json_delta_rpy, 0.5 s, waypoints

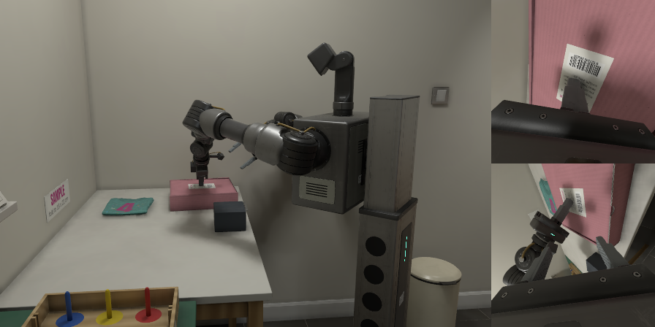R 579 -130 183, 36 76 -54, -38 -41 -83, 80. L 698 -27 79, 36 -35 -86, -63 60 -50, 0. Base. Camera -487 1250 534, 58 -79 -21, -80 -59 0

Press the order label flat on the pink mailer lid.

{"right": {"position": {"x": -1.7, "y": -1.3, "z": 1.2}, "rotation": {"roll": 0.0, "pitch": 0.2, "yaw": 0.2}}, "left": {"position": {"x": 0.1, "y": -0.1, "z": -0.3}, "rotation": {"roll": 0.0, "pitch": 0.1, "yaw": 0.0}, "grip": 0.02}, "base": {"forward": -0.3, "left": 0.0, "turn_left": 0.0}}
